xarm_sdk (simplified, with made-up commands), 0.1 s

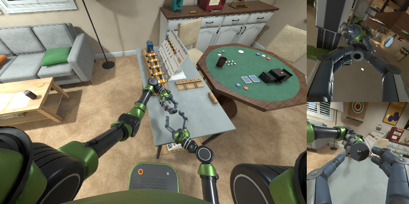R 406 -97 976, 96 27 2, 25 -91 34, 59, tips 0 -39 146, 12 38 147, -12 37 147. L 456 -86 974, -95 -30 11, 25 -91 -34, 21, tips 0 20 145, 12 -16 146, -12 -20 146. Base. Camera 104 4 1543, 57 4 -82, 6 -100 0
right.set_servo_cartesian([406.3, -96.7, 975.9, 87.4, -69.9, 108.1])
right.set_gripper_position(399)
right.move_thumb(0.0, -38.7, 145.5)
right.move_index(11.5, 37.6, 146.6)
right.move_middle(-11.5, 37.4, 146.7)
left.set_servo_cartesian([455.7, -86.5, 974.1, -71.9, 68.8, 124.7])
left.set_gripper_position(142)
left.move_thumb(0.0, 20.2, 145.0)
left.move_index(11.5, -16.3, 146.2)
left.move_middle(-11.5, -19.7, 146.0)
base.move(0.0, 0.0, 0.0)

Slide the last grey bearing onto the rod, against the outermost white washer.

right.set_servo_cartesian([421.0, -96.0, 975.9, 82.3, -69.6, 114.5])
right.set_gripper_position(403)
right.move_thumb(0.0, -39.0, 145.5)
right.move_index(11.5, 38.0, 146.6)
right.move_middle(-11.5, 37.8, 146.7)
left.set_servo_cartesian([456.0, -86.4, 974.1, -71.8, 68.8, 124.8])
left.set_gripper_position(43)
left.move_thumb(0.0, 11.8, 142.4)
left.move_index(11.5, -11.0, 144.3)
left.move_middle(-11.5, -12.6, 144.0)
